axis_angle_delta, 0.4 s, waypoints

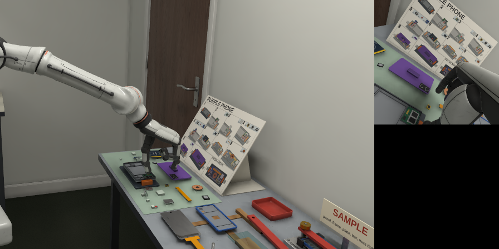R 662 -223 855, 5 0 -100, 97 -23 4, 50, tips 21 16 177, 22 113 177, 9 62 105, -14 57 94, -31 56 84. Base. Camera -102 -1286 1395, 61 75 -28, 79 -61 8

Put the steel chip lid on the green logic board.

position: -1.5 -3.6 -0.3; rotation: 0.38 0.20 -0.90 1.9; gripper: 2.9; thumb: 0.1 1.4 -1.8; index: 0.2 -1.8 -2.0; middle: 0.0 -0.1 0.0; ring: 0.0 0.0 0.0; little: 0.0 0.0 0.0
base: 0.0 0.0 0.0
